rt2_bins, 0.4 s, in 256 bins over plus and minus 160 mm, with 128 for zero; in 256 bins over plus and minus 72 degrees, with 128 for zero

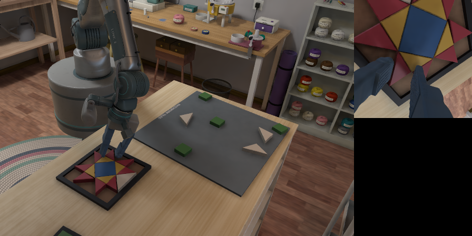R 384 -375 37, -27 -23 -94, -72 -60 35, 31. Base. Camera 874 -935 676, -34 75 -57, 89 45 6

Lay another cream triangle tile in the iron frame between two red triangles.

0 137 156 149 129 127 124 122 128 128 128
